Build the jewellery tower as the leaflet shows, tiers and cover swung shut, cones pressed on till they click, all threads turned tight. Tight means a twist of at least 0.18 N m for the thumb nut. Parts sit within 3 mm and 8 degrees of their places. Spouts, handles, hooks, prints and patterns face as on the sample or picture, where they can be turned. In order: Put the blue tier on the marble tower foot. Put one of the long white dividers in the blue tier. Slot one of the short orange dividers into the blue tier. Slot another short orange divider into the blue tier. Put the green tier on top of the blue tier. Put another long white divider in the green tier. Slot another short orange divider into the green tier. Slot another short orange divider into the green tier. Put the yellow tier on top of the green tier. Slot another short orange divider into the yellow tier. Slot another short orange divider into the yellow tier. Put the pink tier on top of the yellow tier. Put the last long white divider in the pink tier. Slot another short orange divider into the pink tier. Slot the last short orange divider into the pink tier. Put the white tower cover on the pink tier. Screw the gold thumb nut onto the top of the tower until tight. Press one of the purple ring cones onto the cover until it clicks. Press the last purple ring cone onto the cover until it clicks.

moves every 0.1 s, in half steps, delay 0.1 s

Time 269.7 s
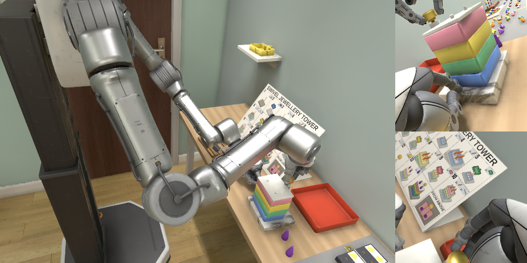C535 R583641397499600500571501570021t515530634i526567635m506568635r489544565e490602340 L561679422508596474419521555000t527415602i531380630m505456571r489459563e474607502

R498496501497602499500t501510498i499495499m500493498r500501497 Li498506502
R498498501497606499500t501509498
R498496501497608499500t501509498r500501498 Li499506503
R498496501497608499500t501508498i499496499m500495498r500501499 Li499507503
R498498501497608499500t501506498i499497499m500496498e530516619
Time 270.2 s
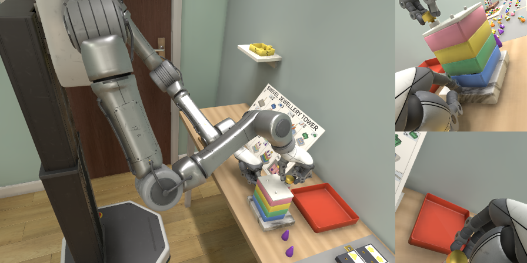C535 R584641396499600501599501485021t515530634i526568636m506568636r489545561e483619366 L561679422508596474419521555000t527415602i531380630m505456571r489459563e474606502

R498496501498608501500t501506499r500500501
R498496501496608501500t501505499r500500502
R496496501496604501500t501508499i499495499m500494498
R496496501496596501500t501511498r499500500
R496496501498572501500r500500499
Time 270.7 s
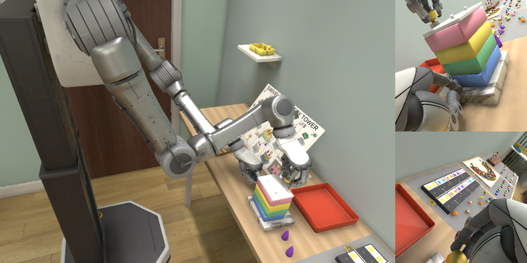C535 R584641396500600502543502410022t515529634i526568636m506568635r489546562e492619396 L561679422508596474419521555000t527415602i531381631m505456571r489459563e474607502

R497496503498544501500t501509498i500496499m500496499
R496496501498522501500t501505499i499497499m500497499
Rt501504499i499498499m500497499r500500501 Li498507503
Rt501503499m500498499r500499502
Rt501503499r500499503
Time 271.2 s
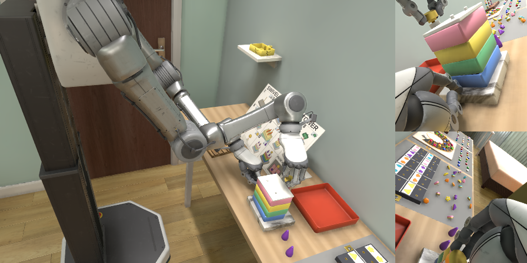C535 R583641396500600501506501400022t515530635i526568636m506568636r489546561e499615405 L561679422508596474419521555000t527415602i531381631m505456571r489459563e474607502

Rt501502499i500498499m500498499
Rt500501500i500499500m500499500r500501500 Li499506502
Rt500500501i500500501m500500501r500501498
Rt500499500i500501500m500501500
hold
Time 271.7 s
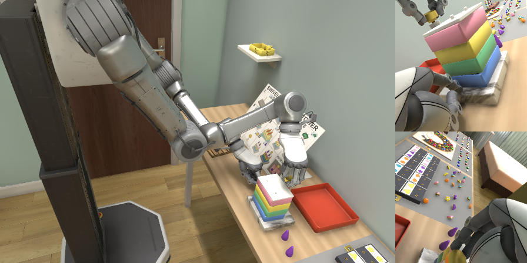C535 R583641396500600501506501400024t515529635i527570636m506569636r489546563e499615405 L561679422508596474419521555000t527415602i531381631m505456571r489459563e474607502

Rt500499499i500501499m500501499
Rt500497500i499503500m500503500
Rt499494500i499507500m500507500r500499502
Rt499493500i499508500m500509500r500498505
Rt499496500r500499506
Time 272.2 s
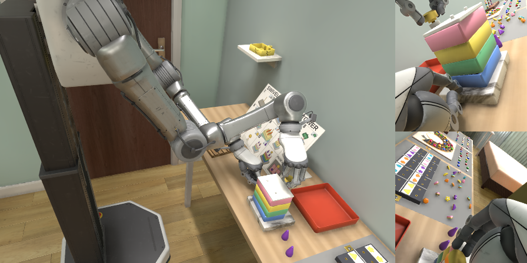C535 R583641396500600501506501400033t514525634i526575636m506574636r489545563e499615405 L561679422508596474419521555000t527415602i531381631m505456571r489459563e474607502

Rt500499500r500499506 Li499507502
Rr500499504
R498496501r500499503
R498480501m500499500
R500462500e512492519 Li498507502
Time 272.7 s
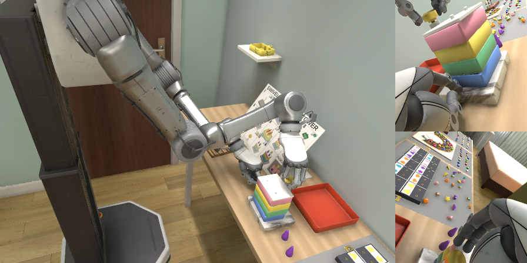C535 R583640396500600501506501400040t514522634i525579636m506579636r489543571e499615405 L561679422508596474419521555000t527415602i531381631m505456571r489459563e474607502

R500456500e511488532
R498458501e510486537
R497470503e508490525 Li499508503
R498486501e505494513
R500494500 Li499509503
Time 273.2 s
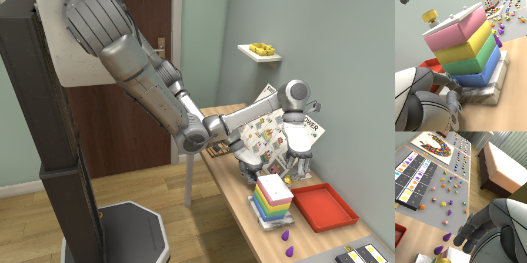C535 R583631396500600501506501400040t514522634i525579636m506578636r489543571e501613412 L561679422508596474419521555000t527415602i531381630m505456571r489459563e474607502

Li498508503
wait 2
Rt500502500i500503500m500501500 Li499508503
Rt502514500i502520500m500513503r500499506
Rt507542494i503544492m500541502r499506532
Rt513565479i503563476m499565490r495547557
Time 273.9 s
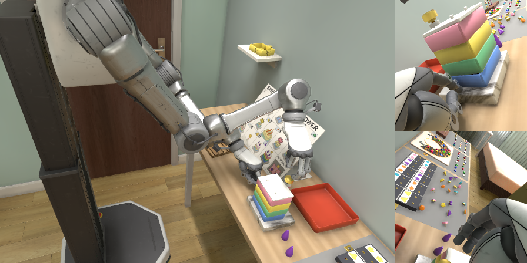C535 R583631396500600501506501400041t514526634i526585636m507581637r489543572e501612412 L561679422508596474419521555000t527415602i531381631m505456571r489459563e474607502

Rt514567467i501549475m498565478r490603535
Rt510545470i500527482m498540479r492604502
Rt505521483i500510491r498562482
Rt501503497i501506494m500508493r501517488
Rt499496503i501497503m500484511r501498502
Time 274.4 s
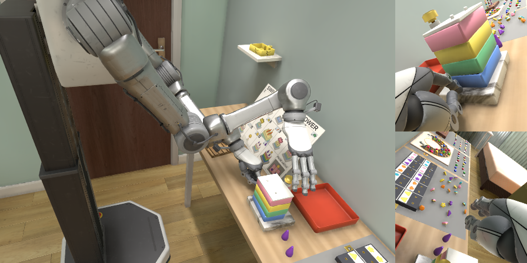C535 R583631396500600501506501400034t530603603i528649610m505658618r480649613e501612412 L561679422508596474419521555000t527415602i531381631m505456571r489459563e474607502

Rt499493502i502485513m500422517r504452520
Rt498486499i502477518m501386480r507401498
Rt498486498i502475517m501409441r508400455
Ri501483510m501460441r506442433
Ri500490505
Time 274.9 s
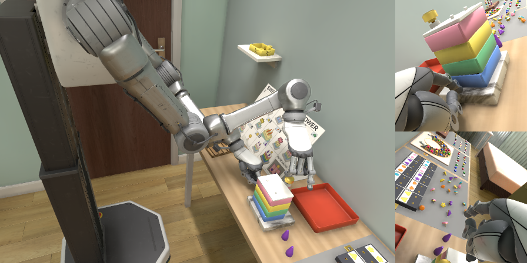C535 R583631396500600501506501400000t528591602i531630626m506548603r487554611e501612412 L561679422508596474419521555000t527415602i531381631m505456571r489459563e474607502

Rt500498499i500495502
Rr500500496
Rt500499500m500500497e501498513
Re497492540
Re494486561 Li499509503
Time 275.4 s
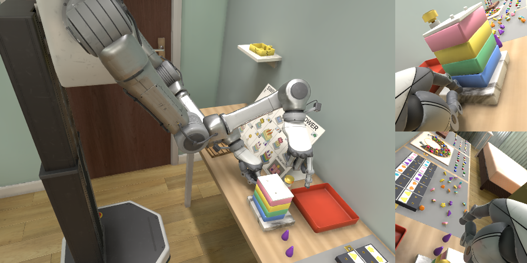C535 R583631396500600501506501400000t527586601i532619631m505543575r489541564e501612413 L561679422508596474419521555000t527415602i531381631m505456571r489459563e474607502

Rm500500497e493480569
Re495476569
Re495474569
Rm501500497e498474559
hold
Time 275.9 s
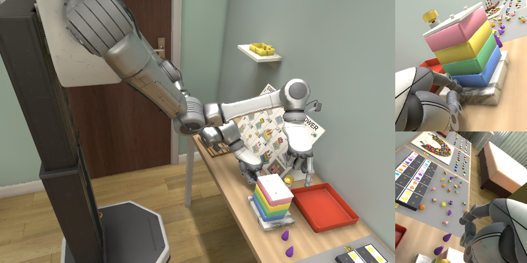C535 R583631396500600501506501400000t527585601i532619631m505543573r489541564e499607430 L561679422508596474419521555000t527415602i531381631m505456571r489459563e474607502

Li498509503
Rm500500497
hold
hold
R491500504498492501500e491508493
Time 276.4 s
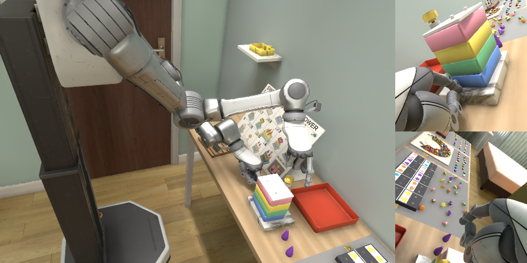C535 R583631396500600501506501400000t527585602i532619631m506544571r489541564e499606434 L561679422508596474419521555000t527415602i531381631m505456571r489459563e474607502

R481502507497482503500e479522480
R472504511498474505500e468534468
R466506511496466506500e461540457
R462506513494462507500e457542451
R461508516495462509500e459540445
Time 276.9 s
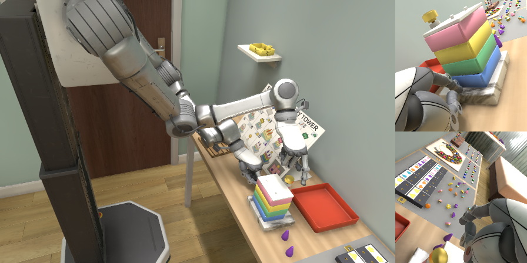C535 R578632398497600498524498403000t527585602i532619631m506544571r489541564e492612428 L561679422508596474419521555000t527415602i531381631m505456571r489459563e474607502

R463508515494462507500e462538438
R463508515496462506500e463534433
R461506516496462506500e467528427
R461506516494462507500e469524426
R461508516493462505500e464520443
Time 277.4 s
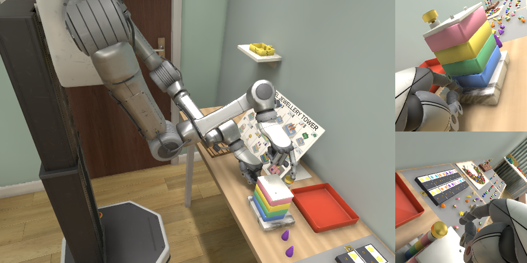C535 R568634402493599490557495418000t527585602i532619631m506544571r489541564e480622411 L561679422508596474419521555000t527415602i531381631m505456571r489459563e474607502

R461508516493462505500e458518461
R461506516493462503500e457514468 Li499508503
R461506516493462503500
R461506516493462503500
R461508516492462501500
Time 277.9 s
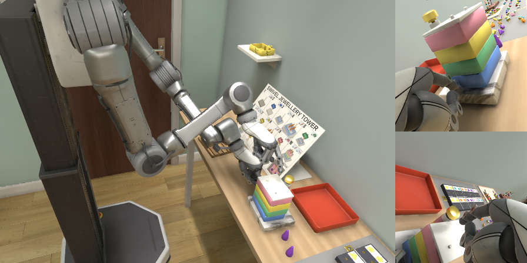C535 R558636406495598480582492444000t527585602i532619631m506544571r489541564e468627399 L561679422508596474419521555000t527415602i531381631m505456571r489459563e474607502

R461508516492462501500
R463508515492464501500
R468506513494470500500e473502453
R478504509497480499500e488498453
R489502504500490500500e503498464
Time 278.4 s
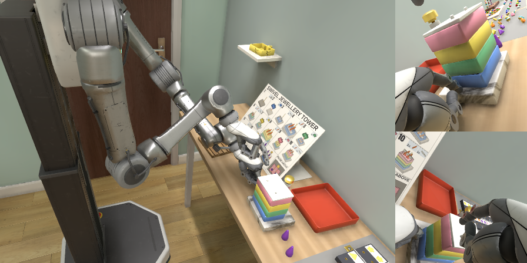C535 R548638410503596471596490475000t527585602i532619631m506544571r489541564e456629388 L561679422508596474419521555000t527415602i531381631m505456571r489459563e474607502

R494500500500496500500e509498475 Li498509503
hold
hold
Li499509503
hold
R500502500
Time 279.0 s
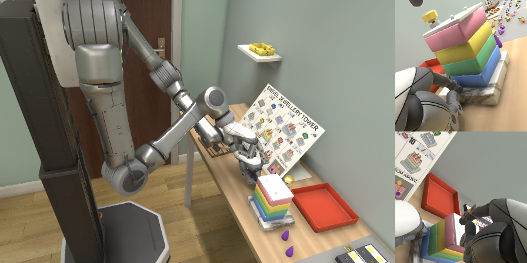C535 R547638410504596471597489479000t527585602i532619631m506544571r489541564e457628382 L561679422508596474419521555000t527415602i531381631m505456571r489459563e474607502

R500520500e505496481
R500540500e507494463
R499556496e497494467
R499564496e486498482
R497568499e483500490
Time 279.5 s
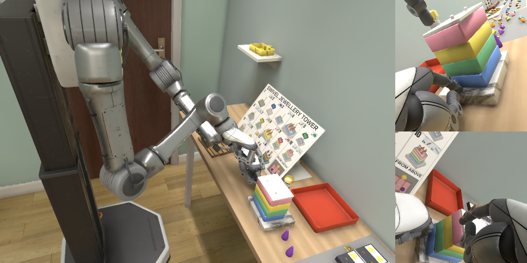C535 R547646410504596471597489479000t527585602i532619631m506544571r489541564e457628377 L561679422508596474419521555000t527415602i531382631m505456571r489459563e474607502

R498562501
R498536501 Li499508503
hold
hold
hold
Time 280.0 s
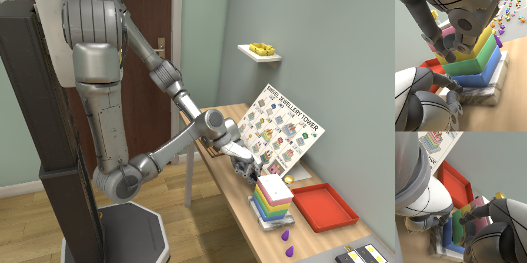C535 R547658410504596471597489479000t527585602i532619631m506544571r489541564e453628375 L561679422508596474419521555000t527415602i531381631m505456571r489459563e474607502

R499480498 Li498508502
R499458498
R498440501
R493436499501498502500
R470444484507492501500e489496477
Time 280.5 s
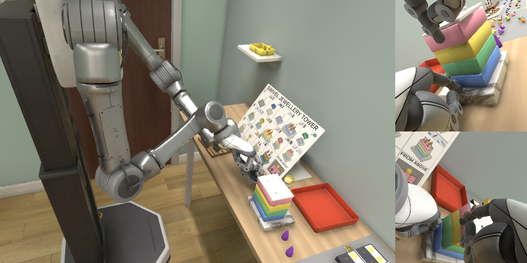C535 R547649409505596471597489479000t527585602i532619631m506544571r489541564e455628376 L561679421508596474419521555000t527415602i531381631m505456571r489459563e474607502

R449458464515486500500e454488443 Li499508503
R453476435524480501500
R472490412529476502500
R494498397529476503500
R510498395528476506500 Li499509503
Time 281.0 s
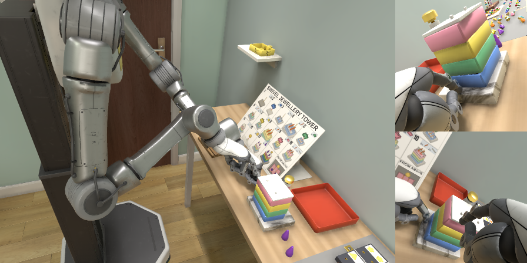C535 R538642395506599491600493494000t527585602i532619631m506544571r489541564e442623359 L561679422508596475419521555000t527415602i531381631m505456571r489459563e474607502

R522498392528476506500
R528498398528476506500 L497508503
R540498411529476508500 L495502504
R552502430529476508500 L495496504e513490512
R562518462524480507500 L493492505e515488516
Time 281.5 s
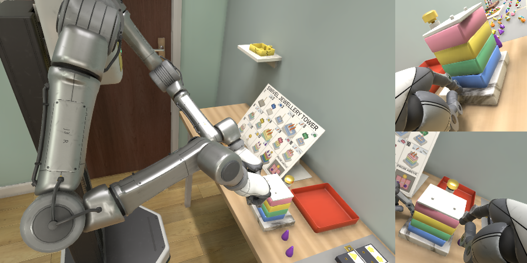C535 R546642370498598517599499517000t527585602i532619631m506544571r489541564e439603327 L561679422507597475419521555000t527415602i531382631m505456571r489459563e474607502

R562536493517486506500 L491488506e513490516
R539552506510492503500 L487492505e507494512
R510562504 L483496500e503496507
R494568502 L477496496e500498506
R494566500500502500500 L479498496i500501500e500500504
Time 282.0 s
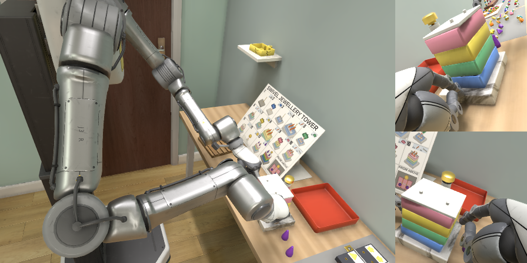C535 R556654368492596528596500526000t527585602i532619631m506544571r489541564e451598322 L559677422506597476419519555000t527415602i530389633m505456571r489459563e476606507

R496558501 L481500497i501495499e501500504
R499546503 L482500498i501496499e502498506
R499526503 L482500498i501495499e500498506
R499510503 L484500498i501496498e501500504
L487498499i500497499
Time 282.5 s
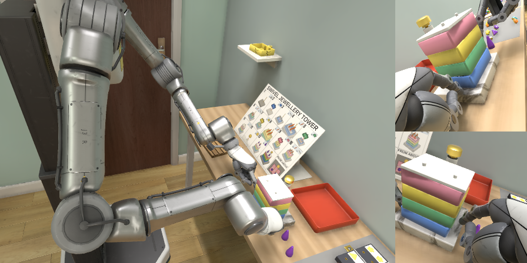C535 R556666368492596528597500526000t527585602i532619631m506544571r489541564e451603327 L554678421506597476419519555000t527415602i531384632m505456571r489459563e475606509

Li500498499
L498498501
hold
hold
R495498504 L499494498
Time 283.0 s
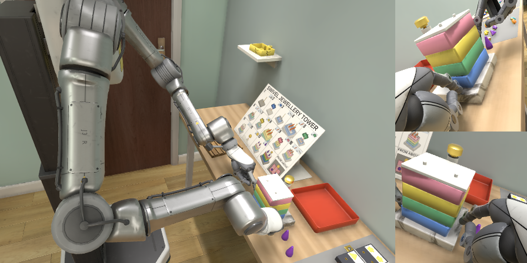C535 R556667368492596528597500526000t527585602i532619631m506544571r489541564e451603327 L553678421506597476419518555000t527415602i531381631m505456571r489459563e475606510

R494498507 L500490496
R495498509 L501490493
R497498508 L500492494e512490493
R498498505 L497496493e514488497
L495498493i501498499e511490496
